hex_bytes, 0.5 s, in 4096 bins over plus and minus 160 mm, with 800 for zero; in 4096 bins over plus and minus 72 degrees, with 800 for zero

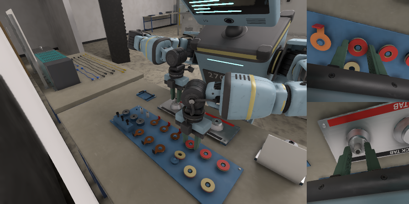R 83 403 648, 0 100 1, 68 1 -74, 26. L 106 439 390, 1 100 0, 68 0 -74, 37. Base. Camera 1347, -4 54 84, 100 7 0

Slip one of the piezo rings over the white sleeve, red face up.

6A370B62B80080080094684E78E6B2800800800B64800800800
